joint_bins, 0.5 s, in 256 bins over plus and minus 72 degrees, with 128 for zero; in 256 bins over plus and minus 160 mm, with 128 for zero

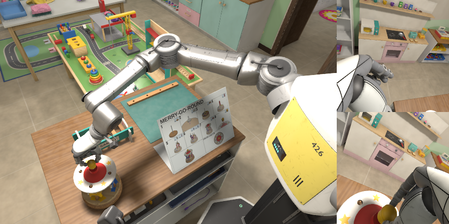R joints 73 55 -78 78 -112 46 -143, 743 -207 249, 0 0 -100, 98 19 0, 16, tips 15 27 134, 16 70 135, 7 48 68, -11 47 60. L joints 66 58 -27 100 -107 83 -84, 658 139 558, 13 -73 -67, -86 -42 30, 104, tips 9 10 133, 25 -112 135, 7 -113 135, -11 -113 131. Torso joints 848. Base. Camera 540 265 1009, -13 -67 -73, -99 16 3

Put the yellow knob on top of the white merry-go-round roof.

126 127 128 125 130 126 125 0 128 128 128 128 128 128 128 128 128 128 128 128 128 128 128 128 128 128 128 255 128 128 128 128 128 128 128 128 128 128 128 128 128 128 128 128
